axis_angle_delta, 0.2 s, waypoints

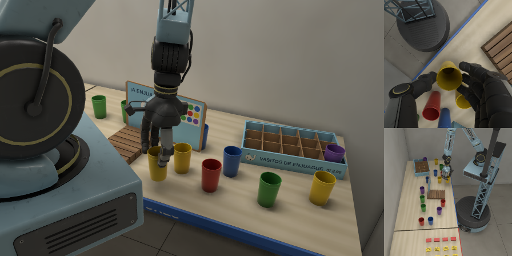R 382 207 123, -10 2 -100, 26 96 0, 52, tips 0 -36 175, 30 33 177, 0 39 178, -30 33 177. Base. Camera 47 -386 584, 53 70 -49, 82 -58 5

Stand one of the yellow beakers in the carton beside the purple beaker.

position: 2.6 -1.1 4.6; rotation: -0.09 0.31 0.95 1.6; gripper: 3.7; thumb: 0.0 0.4 -0.1; index: 0.0 0.0 0.0; middle: 0.0 -0.8 -0.1; ring: 0.0 0.0 0.0
base: 0.0 0.0 0.0
